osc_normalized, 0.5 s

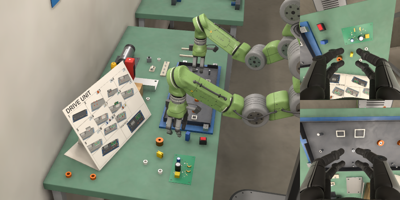R 469 -339 121, 1 1 -100, -2 100 1, 27, tips 18 -21 147, 18 22 147, -18 21 146, -18 -21 146. L 493 200 172, 1 0 -100, 20 98 0, 29, tips 18 23 146, 18 -23 147, -18 -23 147, -18 23 147. Base. Camera 326 1403 1246, 18 -77 -61, -98 -21 -2

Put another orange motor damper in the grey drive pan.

[0.014, -0.002, -0.007, 0.000, 0.000, 0.000, 0.57, 0.000, 0.000, 0.000, 0.000, 0.000, 0.000, 0.000, 0.000, 0.000, 0.000, 0.000, 0.000, 0.013, -0.002, -0.006, 0.000, 0.000, 0.000, 0.53, 0.000, 0.000, 0.000, 0.000, 0.000, 0.000, 0.000, 0.000, 0.000, 0.000, 0.000, 0.000, 0.632, -0.004, 0.006]
